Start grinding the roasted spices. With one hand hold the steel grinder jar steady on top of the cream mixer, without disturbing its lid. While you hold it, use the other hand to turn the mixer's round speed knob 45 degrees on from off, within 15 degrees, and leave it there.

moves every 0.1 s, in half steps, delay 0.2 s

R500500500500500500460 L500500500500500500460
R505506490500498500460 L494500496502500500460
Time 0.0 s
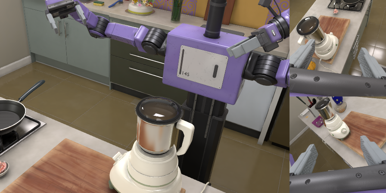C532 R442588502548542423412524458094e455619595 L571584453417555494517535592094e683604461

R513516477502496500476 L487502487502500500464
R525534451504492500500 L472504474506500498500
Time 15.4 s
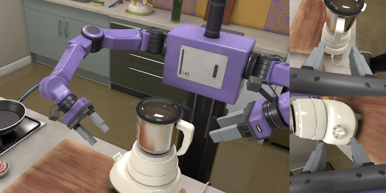C532 R476655434573556461437577491053e454612536 L552610393433564536547500588053e637599437

hold
hold
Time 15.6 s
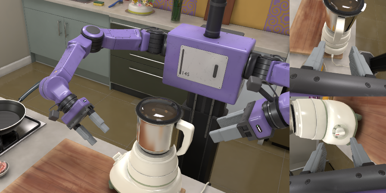C532 R476655434573556461437577491053e454612536 L552610393433564536547500588053e637599437

hold
hold
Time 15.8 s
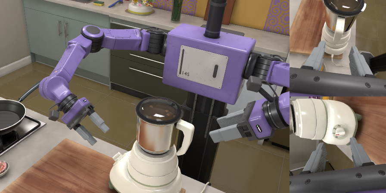C532 R476655434573556461437577491053e454612536 L552610393433564536547500588053e637599437

done
